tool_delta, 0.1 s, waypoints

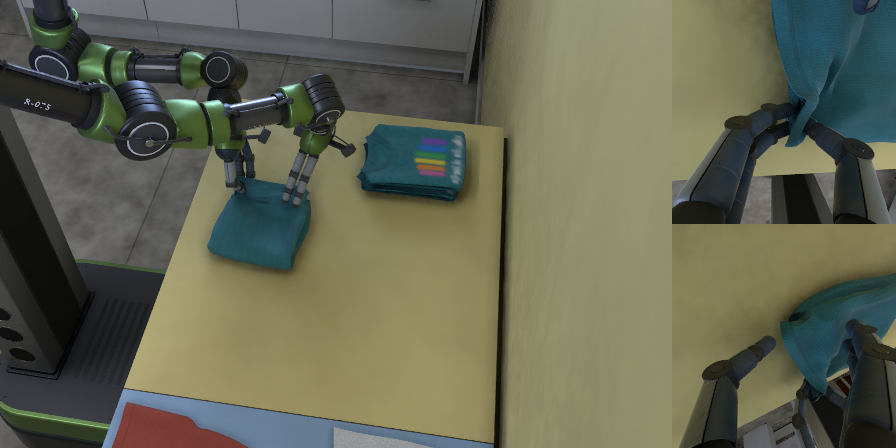R -67 1199 1094, -27 92 -27, -26 -34 -90, 75, tips 0 -18 146, 12 74 147, -12 74 147. L -188 1199 1095, 18 97 -13, -20 -9 -97, 0, tips 0 20 143, 12 3 144, -12 5 144. Base. Camera 1994, 0 77 63, 100 0 0

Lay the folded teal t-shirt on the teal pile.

R500502499502501499508t500485500i500496500m500496500 L500500499500500500501t500481492i500515491m500514492 B500500500
